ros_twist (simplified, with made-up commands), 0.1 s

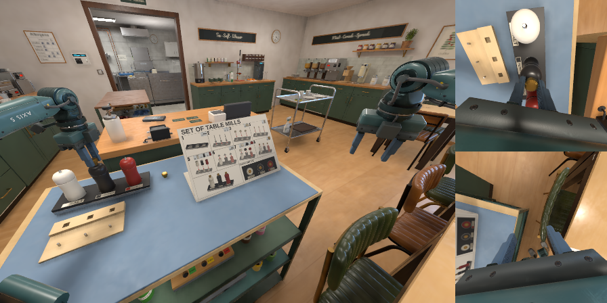R 578 -303 1079, 16 -6 -98, -37 -93 0, 62. L 448 574 1010, 1 -1 -100, 95 30 0, 24. Base. Camera 117 19 1309, 84 18 -51, 21 -98 0

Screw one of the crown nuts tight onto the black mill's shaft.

right_twist: {linear: {x: 0.000, y: 0.000, z: 0.000}, angular: {x: 0.00, y: 0.00, z: 0.00}}
right_gripper: {position: 0.062}
left_twist: {linear: {x: 0.000, y: 0.000, z: 0.000}, angular: {x: 0.00, y: 0.00, z: -0.34}}
left_gripper: {position: 0.000}
cmd_vel: {linear: {x: 0.000, y: 0.000}, angular: {z: 0.00}}
